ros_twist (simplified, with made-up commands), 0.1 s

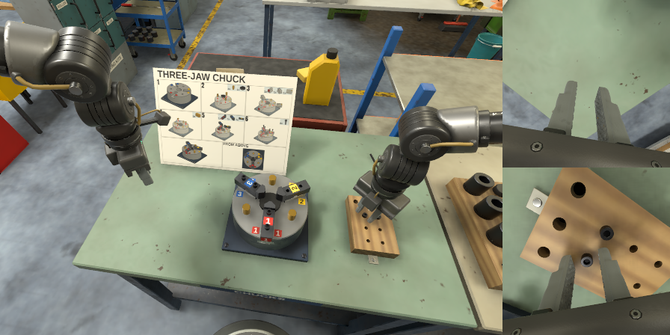R 441 -314 47, 0 -1 -100, -80 -60 1, 28. L 479 250 172, 0 0 -100, -90 -44 0, 22. Base. Camera 126 0 648, 62 0 -78, -1 -100 0

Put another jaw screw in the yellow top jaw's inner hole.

right_twist: {linear: {x: 0.000, y: 0.000, z: 0.000}, angular: {x: 0.00, y: 0.00, z: 0.00}}
right_gripper: {position: 0.000}
left_twist: {linear: {x: 0.000, y: 0.000, z: 0.000}, angular: {x: 0.00, y: 0.00, z: 0.00}}
left_gripper: {position: 0.022}
cmd_vel: {linear: {x: 0.000, y: 0.000}, angular: {z: 0.00}}
